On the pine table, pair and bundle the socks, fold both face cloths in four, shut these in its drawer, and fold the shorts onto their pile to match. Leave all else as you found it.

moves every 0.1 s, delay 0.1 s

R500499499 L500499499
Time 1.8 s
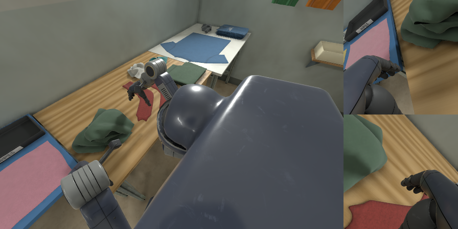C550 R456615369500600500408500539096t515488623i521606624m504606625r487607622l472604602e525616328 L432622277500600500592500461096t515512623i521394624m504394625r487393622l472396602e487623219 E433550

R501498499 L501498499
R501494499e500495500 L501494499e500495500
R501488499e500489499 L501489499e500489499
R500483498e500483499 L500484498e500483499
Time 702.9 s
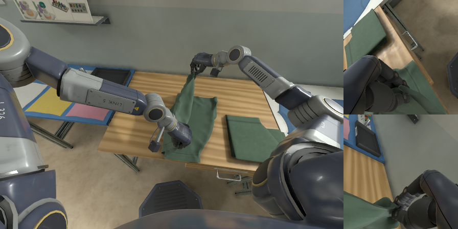C554 R531601393479593531424465555000t515538625i522551626m507549626r488547622l473549609e605572300 L507624300485599503402484515000t515459626i523447626m505449627r488453621l472451609e426526301 E491554

R520512496501500502500 L512505496501502505500e524499505
R519513496502500502500 L512506496501502505500
R519513496502500502500 L511507496501503505500
R519515496502500502500 L510508497501503504500
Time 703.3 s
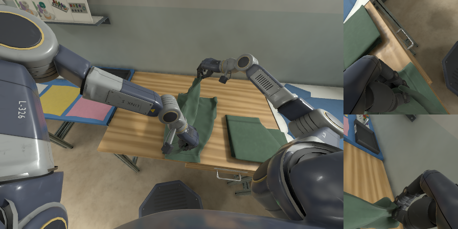C554 R540607391476591533426461554000t515538625i522551626m507549626r488547622l473549609e607580294 L513627299476597504405476518000t515459626i523447626m505449627r488453621l472451609e437526303 E491554

R518515496502500502500 L510508497502502504500
R518516496501500502500 L510508496502502505500
R518517496501500502500e498514490 L511509496501503505500
R518517496502500502500e498514490 L510510497501503504500
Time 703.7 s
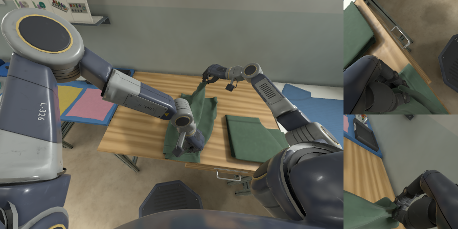C554 R548614390473590536427457553000t515538625i522551626m507549626r488547622l473549609e607589288 L517631298470595507407469521000t515459626i523447626m505449627r488453621l472451609e447527304 E491554

R517517496502500502500e496515491 L509509497502502504500
R516517496502500503500e495515492 L508508496502502505500
R516517496 L507508496501503504500
R516517496501500502500 L507509497501502504500
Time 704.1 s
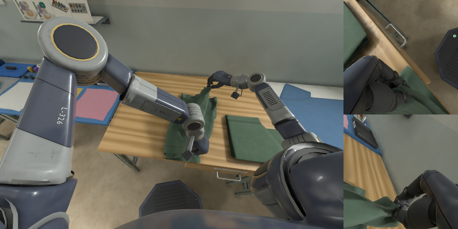C554 R556622389470587538429453552000t515538625i522551626m508549626r488547622l473549609e606595283 L521635297463592510411461524000t515459626i523447626m505449627r488453621l472451609e457530305 E491554

R516518496502500502500 L507508498501502503500
R515518496 L506507497501503503500
R515518497501500501500 L506508497502502503500
R514519497501500502500 L506508498502502503500
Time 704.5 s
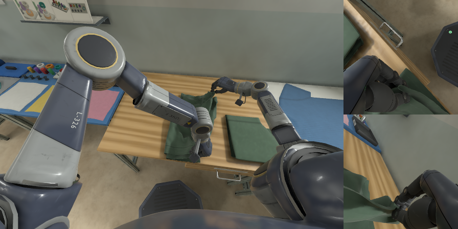C554 R564631388467586540430450551000t515538625i522551626m508549626r488547622l473549609e603601280 L525639296458590513414456527000t515459625i523447626m505449627r488453621l472451609e463533305 E491554

R514519496501500502500 L505507497501502503500
R514518496501500501500e496504501 L504507497501502502500
R512517497501500501500e496502502 L504506498501502502500
R508513498501500501500e496502503 L503505498501502502500
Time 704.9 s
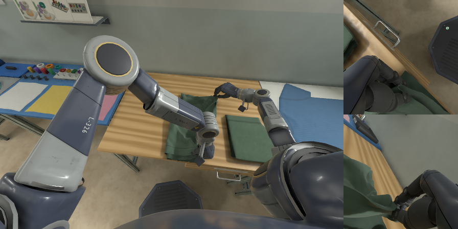C554 R570639387465584541431447550000t515538625i522551626m508549626r488547622l473549609e601604279 L527642296455588516417452529000t516459625i523447626m505449627r488453621l472451609e469536304 E491554

R505508498e497502503 L501503498
R502503498e498500502
Re499499502 L500499499500500500500
R499499499
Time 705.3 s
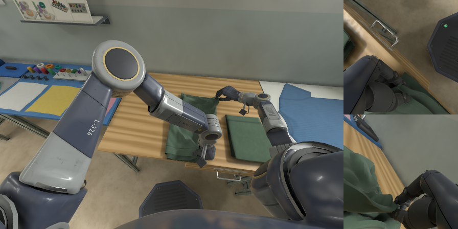C554 R573644387464583542432446549000t515538625i522551626m508549626r488547622l473549609e599605280 L528644296453587517419450530000t516459625i523447626m505449627r488453621l472451609e471538303 E491554

hold
hold
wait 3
R502499498501500501500 L500501498
R504500496 L501503497
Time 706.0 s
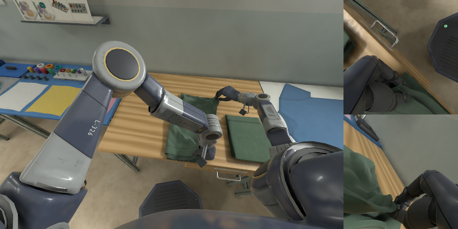C554 R573644387464583542432446549000t515538625i522551626m508549626r488547622l473549609e599605280 L528644296453587517419450530000t516459625i523447626m505449627r488453621l472451609e472538303 E491554

R506502494 L503506496501500501500
R508502493501500501500 L504507495
R507501494 L504506495500500501500
R504501496 L502504497
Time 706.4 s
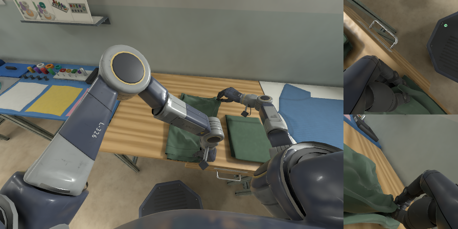C554 R576645385463582543433444549000t515538625i522551626m508549626r488547622l473549609e599606279 L530647294452586518419449530000t516459625i523447626m505449627r488453621l472451609e475540303 E491554

R501500497 L500501498
hold
hold
hold
hold
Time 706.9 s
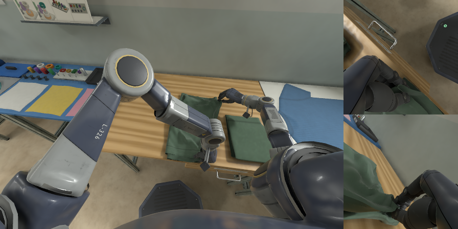C554 R577646384463582543433444549000t515538625i522551626m508549626r488547622l473549609e599606278 L530648294452586517419449530000t516459625i523447626m505449627r488453621l472451609e476541302 E491554

Rt504533484i497482492m497491495r500502500l499502500 Lt504465483i496519491m500512493r500498501l500499500
Rt502516493i498495497m497501497r499510501l497508501 Lt502483492i498506496m500501496r499491501l499493501
Rt501494499i499511500m498514499r500515501l499517501 Lt500505498i499492499m501489500r500485501l499483501
Rt501486500i499516500m500518500r500516500l500519500 Lt501513499i499486501m502487499r499483502l500486500
Rt501483501i500517500m500517501l501513499 Lt501516500i498488500m501488499r501493499l501489499
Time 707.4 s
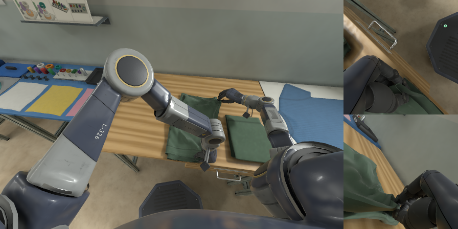C554 R577646384463582543433444549000t514540624i521554626m504553624r487555622l471557610e599606278 L530648294452586517419449530000t514458624i523445625m503445626r487445622l471443610e476541302 E491554

Rt500489500i500510499m500508500r500508499l501507499 Lt500511501i498493500r500495499
Rt500497500i500503499m500502500 Lt500504500i499499499m500498499
Lm500501500
Lt500499500
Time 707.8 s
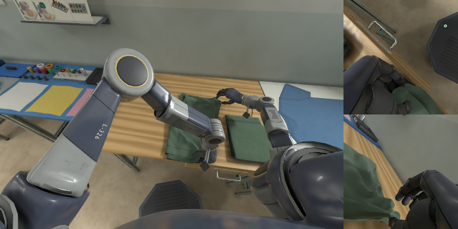C554 R577646384463582543433444549029t515524624i521569625m504569625r487568621l472571609e599606278 L530648294452586517419449530023t515472624i521434625m504434625r487434622l472432609e476541302 E491554

hold
hold
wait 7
Le497507503
Le489517508
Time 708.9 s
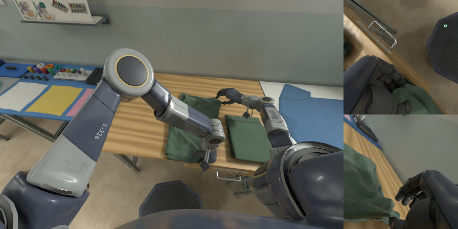C554 R577646384463582543433444549029t515525624i521569625m504569625r487569621l472571609e599606279 L530648294452586517419449530022t515472624i521435625m504435625r487434622l472432609e476541302 E491554

Le484527511
L499500499e484532510
Le484533508
Re500499501 Le484535506
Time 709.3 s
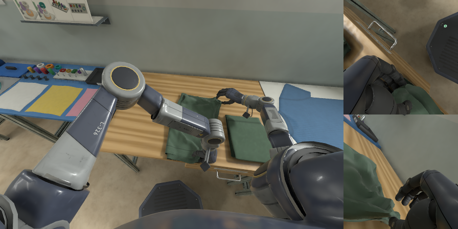C554 R577646384463582543433444549029t515525624i521569625m504569625r487569621l472571609e599606278 L530648294452586517419449530022t515472624i521435625m504435625r487434622l472432609e469550306 E491554

Le485536503
Le488537500
Le490538497
Le492539494
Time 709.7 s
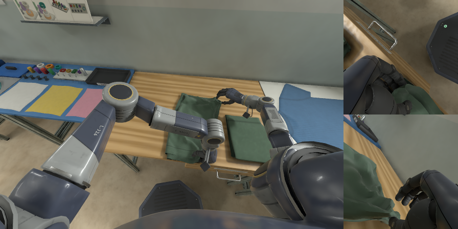C554 R577646384463582543433444549029t515525624i521569625m504569625r487569621l472571609e600606278 L530648294452586517419449529022t515472624i521435625m504435625r487434622l472432609e461570308 E491554

Le494536492
L499499499501501500500e496536489
L500499499e497537486
Le500536484
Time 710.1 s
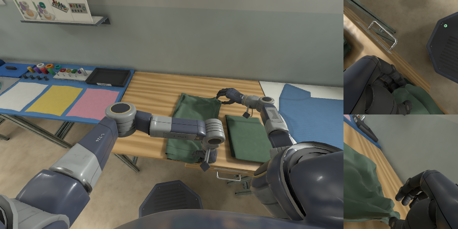C554 R577646384463582543433444549029t515525624i521569625m504569625r487569621l472571609e600606278 L530647294452586518419449530022t515472624i521435625m504435625r487434622l472432609e458587303 E491554

Le502533482
Le503531480
Le505529479
Le507527478
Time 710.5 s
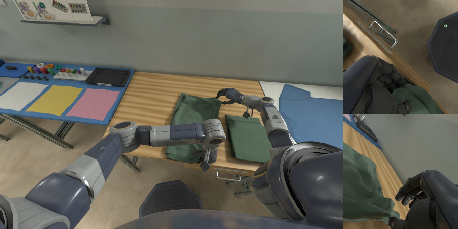C554 R577646384463582543433444549029t515525624i521569625m504569625r487569621l472571609e600606279 L530648294452586518419449530022t515472624i521435625m504435625r487434622l472432609e459601294 E491554

Le508524477
R500499499 Le509519479
R501499499 L502500498
R503499499 L505499497
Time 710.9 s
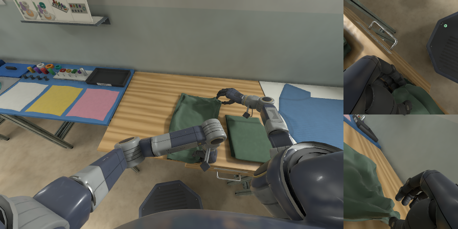C554 R578646384463582543433444549029t515525624i521569625m504569625r487569621l472571609e599606279 L530648294452586517419449530022t515472624i521435625m504435625r487434622l472432609e462609287 E491554

R505498498 L509498497
R507498497 L511498496
R508497496 L511498496
R508497496 L511497496
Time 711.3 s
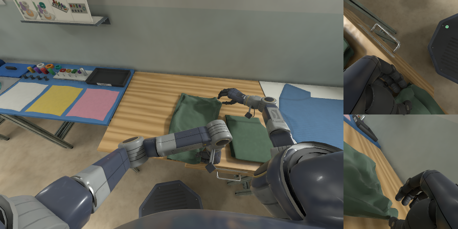C554 R580646384463582543433444549029t515525624i521569625m504569625r487569621l472571609e600605279 L535647293452586518420448530022t515472624i521435625m504435625r487434622l472432609e465608286 E491554

R508497496 L510496497
R507496496 L510495498
R507493496500502500500 L508494499499498498500
R506489495499503501500 L507490499499496495500
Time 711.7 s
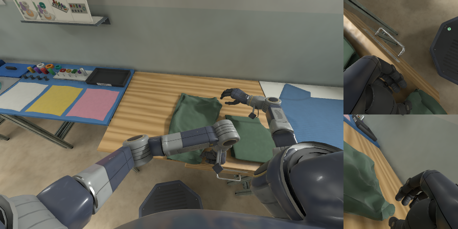C554 R584644382463582543433444549029t515525624i521569625m504569625r487569621l472571609e601604278 L540646292452586517419449529022t515472624i521435625m504435625r487434622l472432609e470606287 E491554

R506481492498503501500e509496488 L506482500498495493500
R506475491498504501500e511495484 L505476500498494492500
R505475490499505501500e509497483 L503474500498493492500
R504479489499505501500 L500475500498493492500
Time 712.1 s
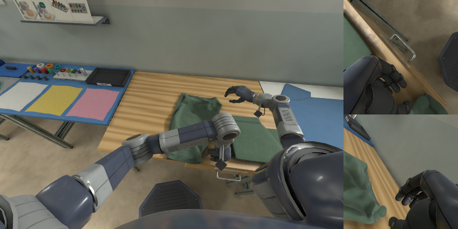C554 R588634379464583544438444555029t515525624i521569625m504569625r487569621l472571609e605603271 L543636292461592510411460522022t515472624i521435625m504435625r487434622l472432609e469605288 E491554

R504484489499505502500 L494477501499492490500
R504488488499505502500 L487478501500491488500
R503490487499505501500 L480478502500490487500e476517491
R503492486499505501500 L474479503499489487500
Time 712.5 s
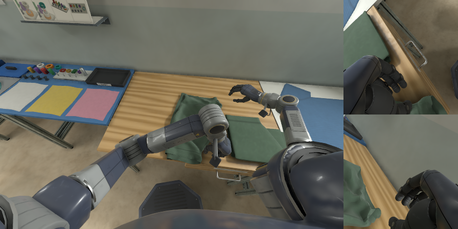C554 R590629375466583545443444560029t515525624i521569625m504569625r487569621l472571609e606604265 L540627293475597506404475512022t515472624i521435625m504435625r487434622l472432609e463608288 E491554

R503492485499505501500 L469480503499489488500
R503493485499505501500 L465481504500490488500
R502494486499505501500 L462483504500490488500
R501494486499505501500e499502483 L461486504500490488500
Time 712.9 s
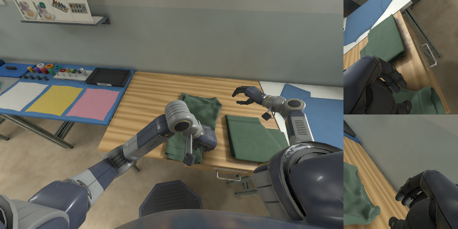C554 R592626369468583546449444565029t515525624i521569625m504569625r487569621l472571609e606606257 L526619295495600503400495495022t515472624i521435625m504435625r487434622l472432609e450616281 E491554

R501495487499505502500e499501484 L461489504500490488500
R502495488499505501500 L462493504500490489500
R501496489500504501500 L464497504501490490500
R501496490500503501500 L464500504502490490500
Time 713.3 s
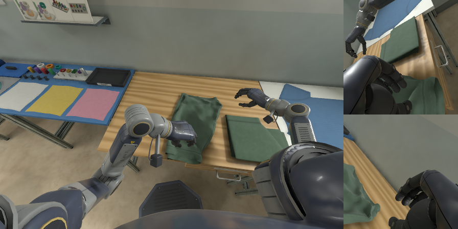C554 R593625364470583548455444570029t515525624i521569625m504569625r487569621l472571609e606607249 L510614297513599504403513479022t515472624i521435625m504435625r487434622l472432609e440625265 E491554

R501496491500502500500 L463503504503490491500
R501496491500502500500 L463504505504490492500
R500496491500502500500 L462505506504490492500
R501496492500502500500 L460507506504489492500
